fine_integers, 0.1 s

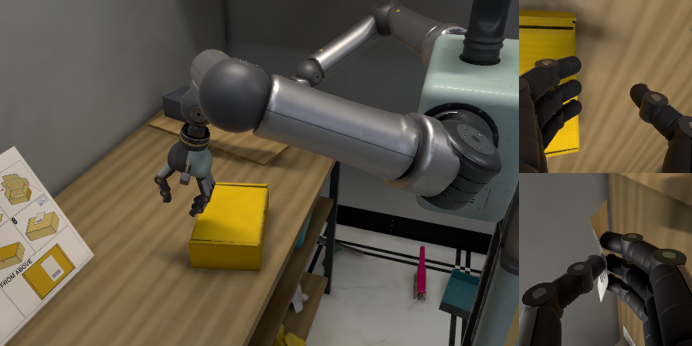R 700 -267 152, 93 -6 -37, -37 2 -93, 0, tips 0 -10 145, 23 5 146, 0 5 147, -23 3 146. L 596 164 150, 25 6 -97, 94 25 25, 45, tips 0 33 145, 23 -30 147, 0 -30 147, -23 -30 146. Base. Camera 108 959 799, 30 -79 -54, -94 -35 -2
70041,-26742,15234,-14510,15337,-10417,0,0,-974,14464,2303,507,14609,0,523,14728,-2303,283,14595,59596,16399,15050,18128,23518,3040,4482,0,3251,14484,2303,-3023,14674,0,-3001,14696,-2303,-2994,14608,0,0,0

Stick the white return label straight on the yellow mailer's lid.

67145,-22299,15222,-14835,15029,-10084,0,0,-815,14401,2303,430,14636,0,201,14629,-2303,247,14578,59623,16409,15052,18124,23513,3044,4497,0,3214,14479,2303,-2965,14692,0,-2964,14690,-2303,-2990,14602,-4,0,0
